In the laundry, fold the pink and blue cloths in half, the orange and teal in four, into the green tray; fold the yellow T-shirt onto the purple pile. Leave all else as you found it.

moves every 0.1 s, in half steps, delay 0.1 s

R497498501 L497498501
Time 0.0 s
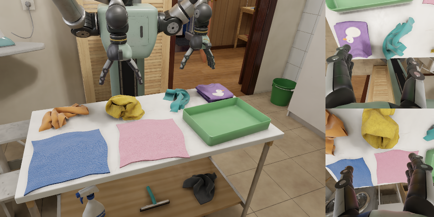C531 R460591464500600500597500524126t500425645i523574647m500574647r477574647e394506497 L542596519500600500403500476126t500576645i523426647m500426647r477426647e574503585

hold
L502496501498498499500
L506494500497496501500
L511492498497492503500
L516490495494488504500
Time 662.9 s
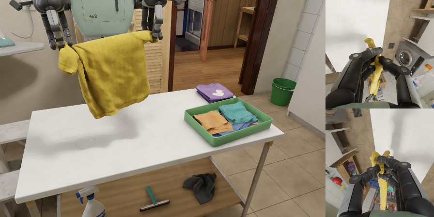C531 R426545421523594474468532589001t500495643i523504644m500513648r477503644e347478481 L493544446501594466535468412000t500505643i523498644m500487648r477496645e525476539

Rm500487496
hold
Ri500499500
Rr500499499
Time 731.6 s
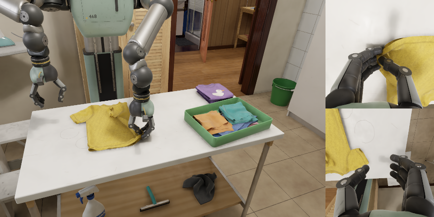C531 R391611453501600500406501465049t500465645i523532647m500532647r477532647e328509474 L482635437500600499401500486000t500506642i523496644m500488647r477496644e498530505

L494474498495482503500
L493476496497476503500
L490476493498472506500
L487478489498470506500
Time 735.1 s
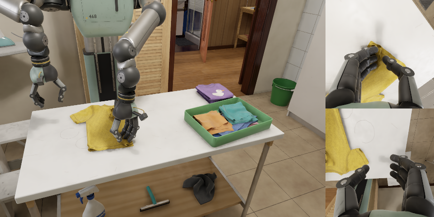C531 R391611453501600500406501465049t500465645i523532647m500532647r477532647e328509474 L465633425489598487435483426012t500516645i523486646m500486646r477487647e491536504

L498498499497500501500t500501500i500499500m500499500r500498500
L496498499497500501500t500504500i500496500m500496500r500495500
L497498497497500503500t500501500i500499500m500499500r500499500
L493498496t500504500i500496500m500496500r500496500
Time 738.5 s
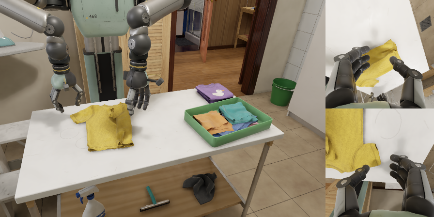C531 R405621462500600500414500448048t500466645i523532647m500532647r477532647e341513467 L477609442494599488466487407048t500533645i523468647m500468647r477468647e516520512

R517510514500494500500 L553486557507474498500
R513506511500496500500 L539494542505482497500
L520496523504490499500e508492507
L504498508
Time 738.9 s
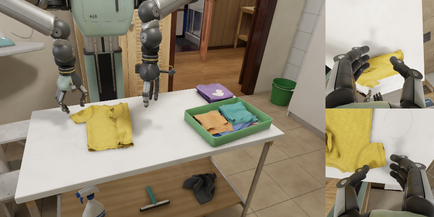C531 R409624465500600500417500445048t500466645i523532647m500532647r477532647e345514466 L488607452497600491484491402049t500534645i523468647m500467647r477468647e527515519

hold
hold
L501498503
hold
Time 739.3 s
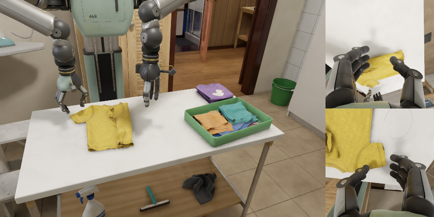C531 R408624465500600500417500445048t500466645i523532647m500532647r477532647e345514466 L488607453497600492484492402049t500534645i523468647m500467647r477468647e527514519

L502498501
hold
hold
hold
R500506500500498500500
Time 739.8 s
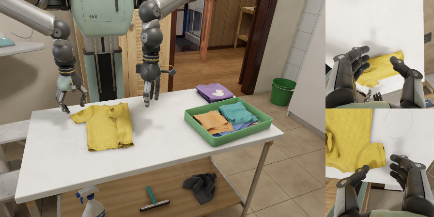C531 R408624465500600500417500445048t500466645i523532647m500532647r477532647e345514466 L488607452497600492484492402049t500534645i523468647m500467647r477468647e527514519

R499512497
R497518495500496500500
R495524494498494499500
R494526494498494499500e492534498
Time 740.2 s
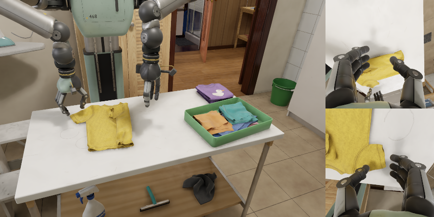C531 R408626464500600500418500443048t500466645i523532647m500532647r477532647e346516465 L488607452497600492484492402049t500534645i523468647m500467647r477468647e527514519

R494526492500494500500e497534497
R495520494500496500500e505522497 L499498502
R499514497500496500500
hold
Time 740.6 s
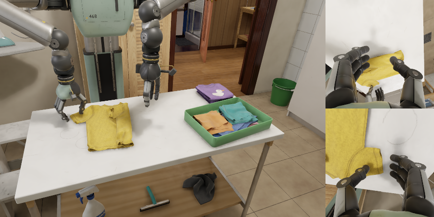C531 R407632462500600500420500440048t500466645i523532647m500532647r477532647e345521465 L488607452497600492484492402049t500534645i523468647m500467647r477468647e527514519

L501498503
hold
R499498502
hold
R499502502
R501506503
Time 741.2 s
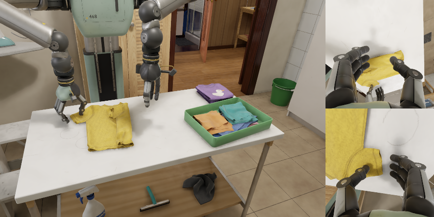C531 R407633461500600500421500439048t500466645i523532647m500532647r477532647e345522465 L488607452497600492484492402049t500534645i523468647m500467647r477468647e527514519

R501508503
R499508502
R499508502
R501506503
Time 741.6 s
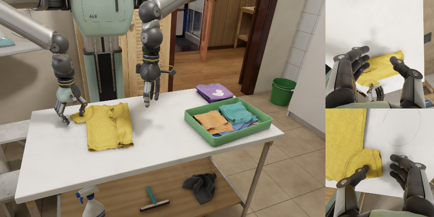C531 R407635462500600500421500439048t500466645i523532647m500532647r477532647e345523464 L488607452497600492484492402049t500534645i523468647m500467647r477468647e527514519

hold
R499500502
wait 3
R499502502
hold
R499504502i500499500
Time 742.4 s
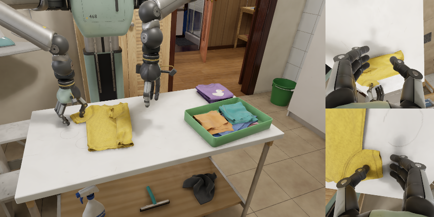C531 R407636462500600500421501439048t500466645i523532647m500532647r477532647e345524464 L488607452497600492484492402049t500534645i523468647m500467647r477468647e527514519

hold
Rt500501500r500499500
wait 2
R501504503m500499500
Rt500505499i500498499m500497499r500497499
R503504503t500508498i500496499m500495499r500495499
R503502505t500513497i500493499m500493499r500493499
R503502505t500510498
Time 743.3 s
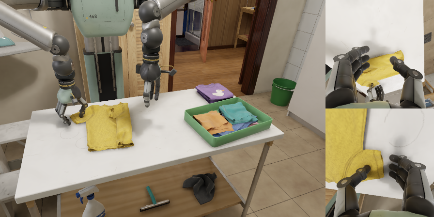C531 R407636462501600500421501439040t500471644i523530646m500528646r477529646e346524464 L488607452497600492484492402049t500534645i523468647m500467647r477468647e527514519

R503502505t500510498i500494499m500494499r500494499
R504500508i500495500
R504500508t500507499i500494500m500494500r500494500
R505500506t500506499i500495500m500495500r500495500
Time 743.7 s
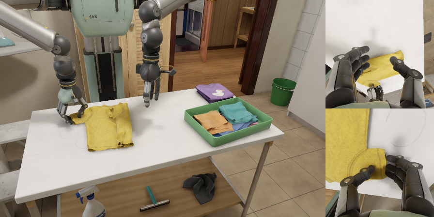C531 R408636462500600500421500439024t500481642i523523645m500522645r477523645e347524464 L488607452497600492484492402049t500534645i523468647m500467647r477468647e527514519

R505500506t500505500i500495500m500495500r500495500
R505500506t500505499i500495499m500495499r500495499
R505500506t500504500i500496500
Rt500504500i500495500m500496500r500496500
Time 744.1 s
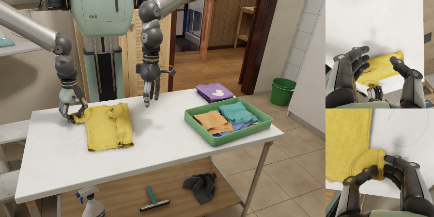C531 R409637463500600500421500439013t500486641i523518645m500517645r477517645e347524464 L488607452497600492484492402049t500534645i523468647m500467647r477468647e527514519

R503498505r500497500
R505500506t500504499i500496500m500497500r500497500
R505500506i500497500m500497500r500497500
Rt500504500i500497500m500496500r500497500
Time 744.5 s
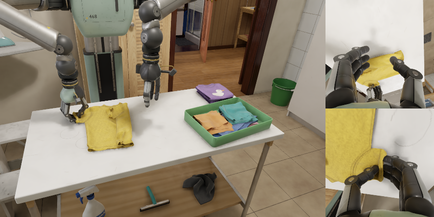C531 R409637464500600500421500439005t500490641i523514645m500513645r477514645e348524464 L488607452497600492484492402049t500534645i523468647m500467647r477468647e527514519

R505498506t500504500i500497500r500497500
Ri500497499m500496499r500497499
R505500504t500504499i500496499m500495499r500497499
R505500504t500504499r500497500
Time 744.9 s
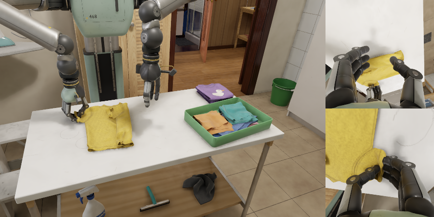C531 R410636464500600500421500439002t500493641i523511644m500512645r477510644e349524464 L488607452497600492484492402049t500534645i523468647m500467647r477468647e527514519

R505500506
R505500506i500498500m500494498r500498500
R505500506t500504498r500498499
Rt500505498i500498500m500493498
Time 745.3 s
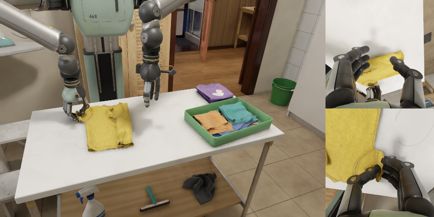C531 R411636465500600500421500439001t500493641i523508644m500512646r477508645e350524463 L488607452497600492484492402049t500534645i523468647m500467647r477468647e527514519

Rr500498500
hold
R501500504
hold
R501500503i500499500m500492498
R501500503
Rt500505498
Rr500499500
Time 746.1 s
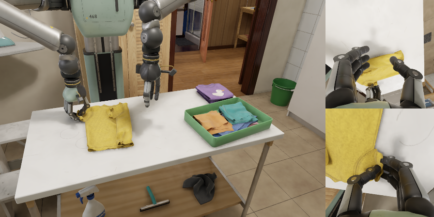C531 R411636465500600500421500439001t500494642i523506644m500512646r477506645e350524463 L488607452497600492484492402049t500534645i523468647m500467647r477468647e527514519

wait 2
Ri500499500
hold
Rt500506498
hold
R501496503m500491498r500499500
R501488503500502500500i500499500
R501478503500504500500t500506497r500498499
R503470503500506500500t500507497m500490497
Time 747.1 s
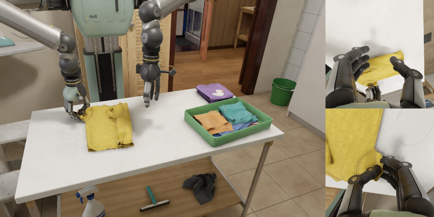C531 R412635465500600500421500439001t500494642i523505644m500512647r477505645e350524463 L488607452497600492484492402049t500534645i523468647m500467647r477468647e527514519

R505468504500508500500i500499500
R508470502498508499500r500499500
R511472506500510500500i500499500
R515472507500512500500
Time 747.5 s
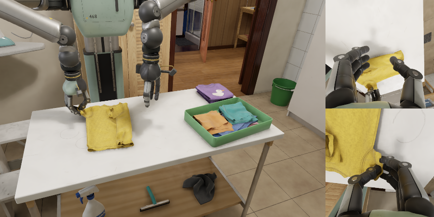C531 R413628466501600500417500444000t500494643i523504644m500512647r477504644e349521464 L488607452497600492484492402049t500534645i523468647m500467647r477468647e527514519

R519472506499512502500i500499500r500499500
R518474508499512502500
R520478509500512500500
R522480509500512500500t500508497
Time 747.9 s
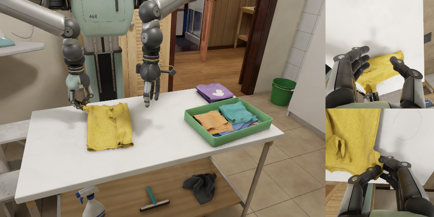C531 R416623467500600500412500452000t500494643i523504644m500512647r477503644e352518463 L488607452497600492484492402049t500534645i523468647m500467647r477468647e527514519

R525482508500514500500
R525484508500514500500i500499500e526490498
R528486511500514500500m500488496r500499500e530490497
R528488511500514500500i500498499
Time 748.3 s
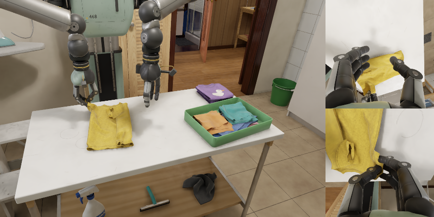C531 R422619468500600500408500462000t500495643i523504645m500513648r477503644e356516463 L488607452497600492484492402049t500534645i523468647m500467647r477468647e527514519

R528492511500514500500t500508496
R528494511500514500500r500499500
R530498512500514500500i500499500
R530500512500514500500
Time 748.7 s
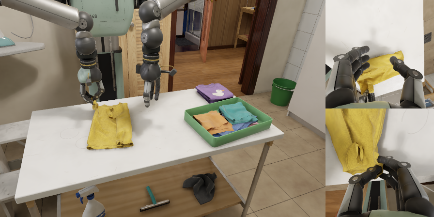C531 R428618470500600500404500471000t500495643i523502644m500513648r477502644e363515462 L488607452497600492484492402049t500534645i523468647m500467647r477468647e527514519

R528502511500514500500
R528504511500514500500
R528506511500512500500
R526508510498512499500
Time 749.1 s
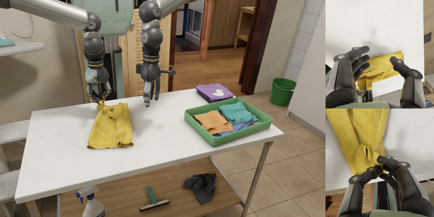C531 R435619472500600500401500483000t500495643i523502644m500513648r477502644e369517462 L488607452497600492484492402049t500534645i523468647m500467647r477468647e527514519

R526508510498512499500
R524510510500510500500
R524512510501508498500
R522514509501508498500
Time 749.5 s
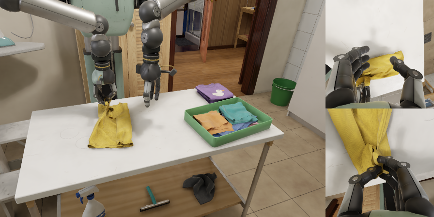C531 R441621474500600500400500491000t500495643i523502644m500513648r477502644e376519462 L488607452497600492484492402049t500534645i523468647m500467647r477468647e527514519

R522516509500508500500
R520518509498508499500
R517516507498508499500
R511512506
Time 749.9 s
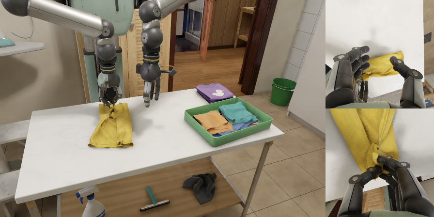C531 R446625476500600500400500497000t500495643i523502644m500513648r477502644e381523462 L488607452497600492484492402049t500534645i523468647m500467647r477468647e527514519

R505508504500502500500
hold
hold
hold
hold
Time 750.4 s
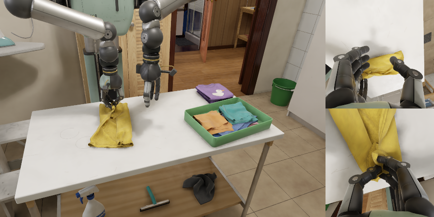C531 R447627476500600500400500499000t500495643i523502644m500513648r477502644e383524463 L488607452497600492484492402049t500534645i523468647m500467647r477468647e527514519

R499504502501500498500
R501508504499500496500
R501512504500500494500
R501512503501500492500
R501508503500500494500t500505498i500502501m500490497r500501501 L499498504502496501500
